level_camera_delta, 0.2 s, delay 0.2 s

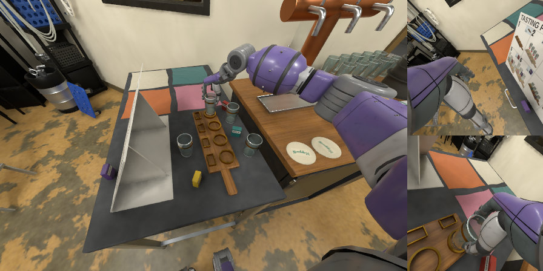R 33 364 520, 0 100 0, -71 0 70, 51, tips 15 17 124, 23 87 129, 6 81 126, -10 43 55. L -408 143 168, 0 100 0, 34 0 -94, 96, tips 15 12 123, 21 -106 124, 4 -106 125, -13 -107 122. Base. Head -20 50. Camera 1326, 0 77 64, 100 0 0

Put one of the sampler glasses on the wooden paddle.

R499512501500500500485t499518496i500503499m500484496r500500500 L500500500 B500500500 E500499
